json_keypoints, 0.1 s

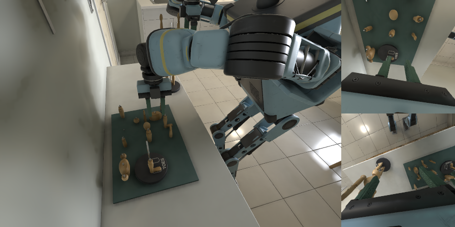R 349 -110 372, 0 0 -100, 0 100 0, 110. L 523 182 208, -1 20 -98, -100 -4 0, 36. Base. Camera 530 634 629, -9 -72 -69, -99 13 0
{"right": {"points": [348.5, -110.0, 491.6, 348.5, -175.2, 371.7, 348.6, -45.2, 371.5]}, "left": {"points": [524.0, 158.0, 325.4, 495.0, 181.2, 207.8, 551.3, 183.4, 207.9]}, "base": [0.0, 0.0, 0.000]}

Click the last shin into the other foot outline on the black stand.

{"right": {"points": [348.6, -110.5, 491.3, 348.6, -175.6, 371.4, 348.7, -45.6, 371.3]}, "left": {"points": [511.5, 100.0, 299.5, 480.6, 140.4, 187.2, 536.9, 144.4, 187.4]}}
